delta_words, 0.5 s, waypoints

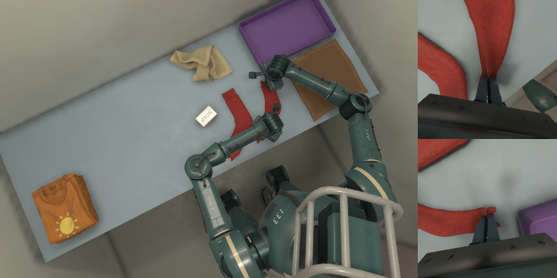R 254 1247 405, -1 100 1, -34 -1 94, 4. L 225 1247 194, 0 100 0, 81 0 -58, 4. Base. Camera 2061, 0 99 13, 100 0 0

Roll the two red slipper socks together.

R right 2 down 1 near 4 tipaway 0 open 1 L right 0 tipaway 0 open 1 B500500500
